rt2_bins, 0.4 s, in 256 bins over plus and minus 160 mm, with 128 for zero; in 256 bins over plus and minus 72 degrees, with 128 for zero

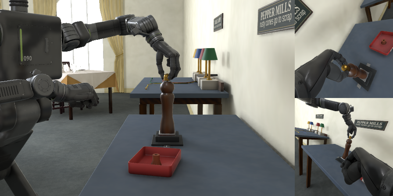R 279 36 165, -9 65 -75, 57 65 50, 0, tips 21 44 80, 17 48 124, 6 43 75, -10 41 66, -22 39 60. L 463 286 258, 0 0 -100, -99 14 0, 17, tips 15 -31 124, 23 -63 125, 6 -62 125, -9 -40 59, -21 -40 53. Base. Camera 975 -861 355, -46 88 -14, 89 46 -1

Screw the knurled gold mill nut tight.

0 128 128 128 128 128 128 255 128 128 128 128 128 128 128 128 128 128 128 128 128 128 128 128 128 128 129 127 69 249 128 128 128 128 128 128 128 128 128 128 127 127 128 127 127 128 128 128
